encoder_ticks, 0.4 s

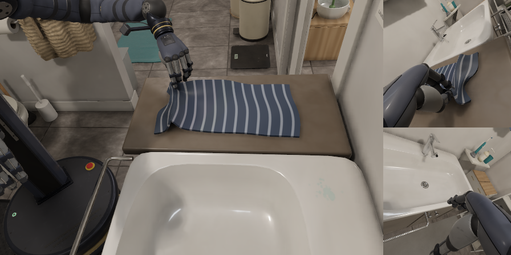R joints 110 2 -94 82 -106 83 -98, 553 101 1092, 0 0 -100, 100 0 0, 96, tips 15 -12 123, 21 106 124, 4 106 125, -13 107 122, -28 104 102. L joints -37 45 49 105 94 -55 -45, 376 526 880, 33 -10 -94, -90 27 -34, 0, tips 16 -49 120, 24 -61 128, 5 -39 119, -13 -47 121, -28 -49 109. Torso joints 665. Camera 980 195 1434, -58 34 -74, 61 78 -12
3299,2066,978,2976,841,2996,928,96,15,-12,123,21,106,124,4,106,125,-13,107,122,-28,104,102,1622,2563,2604,3243,3119,1422,1537,0,16,-49,120,24,-61,128,5,-39,119,-13,-47,121,-28,-49,109,665

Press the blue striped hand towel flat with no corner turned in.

3299,2065,978,2975,841,2996,928,96,15,-12,123,21,106,124,4,106,125,-13,107,122,-28,104,102,1617,2561,2610,3245,3120,1417,1536,0,16,-44,120,21,-57,125,5,-57,125,-14,-63,124,-31,-63,112,665
